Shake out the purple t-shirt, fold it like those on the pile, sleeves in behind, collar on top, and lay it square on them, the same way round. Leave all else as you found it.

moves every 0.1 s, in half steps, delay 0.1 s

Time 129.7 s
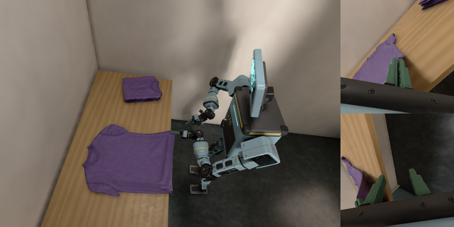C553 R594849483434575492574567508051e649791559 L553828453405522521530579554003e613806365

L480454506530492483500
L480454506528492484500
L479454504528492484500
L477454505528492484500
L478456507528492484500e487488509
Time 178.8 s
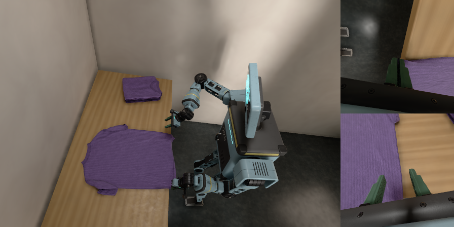C553 R541818461439579507498489599051e602758527 L560855350469595501405469506003e651823344

R500498500e488516508 Le494520502
Re486524512 L500498500500500500500e492530503
Re486524512 Le488532503
Re485530510 Le485538503
R498494501e485530510 Le481542503
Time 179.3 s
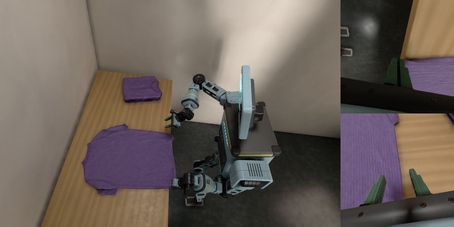C553 R541818461439579507497489599051e599763529 L560855350469595501405469506003e650829344

Re485534510 L500498500e480546506
R498498501e486534507 Le477546505
Re487530506 L498500501e476542504
R500500500e488526503 Le479538504
Re489520502 L500502500e481532503
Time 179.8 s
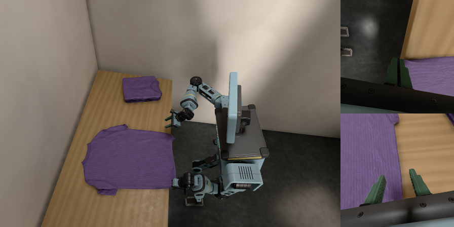C553 R541818461439579507497489599051e595772531 L560854350469595501405469506003e644841345

R500500500e492516503 Le485524503
R500504500e496512501 L502502499
Re497506499
R500502500 L500502500
hold
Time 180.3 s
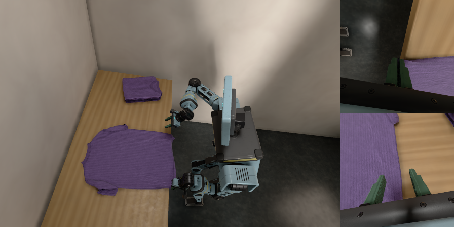C553 R541818461439579507498489599051e593776531 L560855350469595501405469506003e641847346

hold
hold
Le498502487
Le493504452
L500500500e486502423
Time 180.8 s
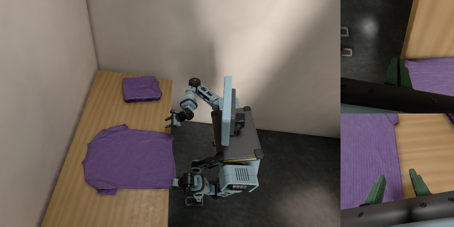C553 R541818461439579507498489599051e593776531 L560855350469595500405469506003e640847345

Le482498414
Le479492413
Le477488417
Le474482417
Le472478420
